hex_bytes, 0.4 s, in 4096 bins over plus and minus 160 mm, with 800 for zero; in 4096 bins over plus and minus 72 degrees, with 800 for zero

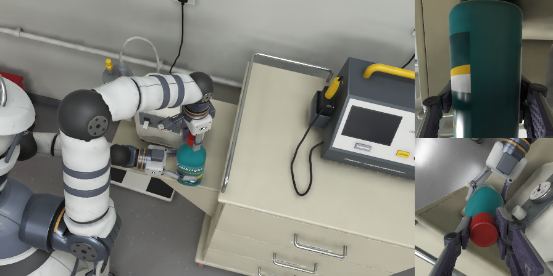R 40 880 501, 0 100 0, -44 0 90, 33. L 50 1049 500, 99 17 -4, 4 0 100, 68. Camera 1132, 8 86 50, 100 -9 0

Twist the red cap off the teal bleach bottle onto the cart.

7FC8047FA800803315D448008018008008008008AA
